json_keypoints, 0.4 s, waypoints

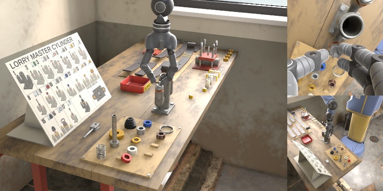R 746 -112 149, 0 -1 -100, -100 -5 0, 15, tips 0 -23 176, 15 15 177, -15 15 178. Base. Camera 775 1106 629, 2 -91 -41, -100 -3 2
{"arm": {"points": [746.1, -110.8, 268.5, 763.2, -111.6, 148.4, 728.2, -113.3, 148.6], "thumb": [0.0, -22.6, 176.0], "index": [15.2, 14.8, 177.4], "middle": [-15.2, 15.1, 177.7]}, "base": [0.0, 0.0, 0.000]}

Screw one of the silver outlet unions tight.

{"arm": {"points": [745.8, -111.6, 273.9, 755.6, -112.0, 153.8, 735.1, -114.2, 153.9], "thumb": [0.0, -12.3, 173.3], "index": [15.2, 9.3, 175.7], "middle": [-15.2, 9.5, 175.9]}}
